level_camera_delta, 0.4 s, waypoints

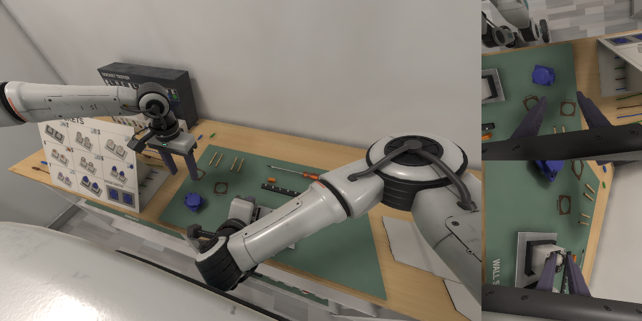R 29 466 242, 24 64 73, 20 -77 61, 22. L -191 429 336, 0 100 0, -95 0 30, 68. Base. Camera 544, 0 74 68, 100 0 0

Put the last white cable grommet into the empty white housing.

R502497503500500500506 L500500500 B500500500
